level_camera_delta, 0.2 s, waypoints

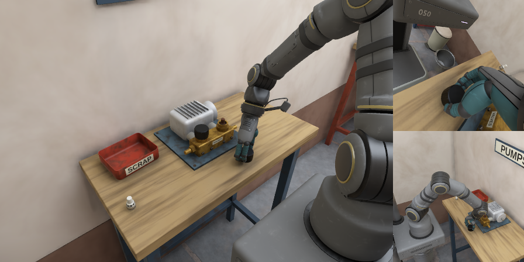R 138 483 555, 8 99 11, -55 13 -83, 35, tips 13 15 104, 17 63 105, 4 63 105. Base. Camera 1325, -1 59 81, 100 1 0

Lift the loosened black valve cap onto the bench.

R500502500500500500485t501512498i500492499m500496499
